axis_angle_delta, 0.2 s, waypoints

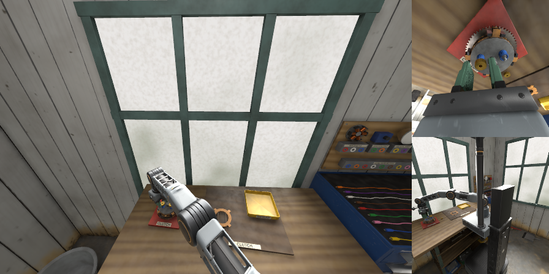R 534 432 107, 1 0 -100, 81 -59 0, 33. Base. Camera 31 170 771, 89 3 -46, 4 -100 0

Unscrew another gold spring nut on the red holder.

position: 0.0 -0.1 -1.0
base: 0.0 0.0 0.0
